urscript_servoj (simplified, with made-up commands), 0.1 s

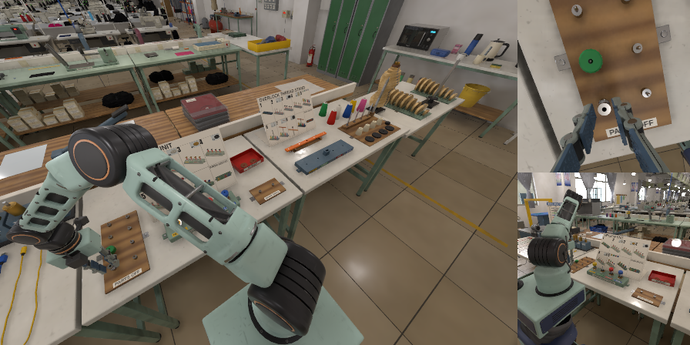R joints -25 57 30 81 -33 51 65, 457 401 51, 1 -1 -100, -1 -100 1, 28. Torso joints 388. Base. Camera -13 90 726, 58 -39 -71, -56 -83 0
servoj([-0.4350, 1.0027, 0.5203, 1.4059, -0.5826, 0.8874, 1.1341])
rq_move(203)
set_torso([0.388])
set_base([0.000, 0.000, 0.0000])

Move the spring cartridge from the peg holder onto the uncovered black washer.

servoj([-0.4326, 1.0061, 0.5142, 1.4189, -0.5886, 0.8605, 1.1364])
